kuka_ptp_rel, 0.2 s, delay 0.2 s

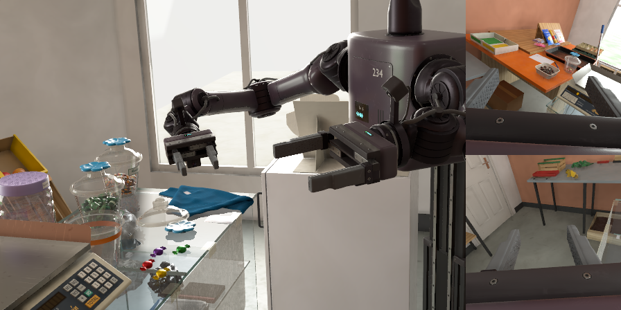R joints 44 60 -44 104 -43 37 -121, 503 -84 238, 10 97 -21, 99 -12 -10, 58. L joints -1 35 52 126 -61 -21 -107, 514 448 376, 100 -3 -7, -2 -99 13, 110. Torso joints 844. Base. Camera 884 1260 638, -31 -91 -26, -94 34 -6

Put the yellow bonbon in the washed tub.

R: PTP_REL {A1 -2.51, A2 0.62, A3 -0.17, A4 2.47, A5 2.76, A6 -8.87, A7 2.95}
R: GRIP(49.1)
L: PTP_REL {A1 0.01, A2 0.01, A3 -0.05, A4 -0.01, A5 0.03, A6 -0.03, A7 -0.01}
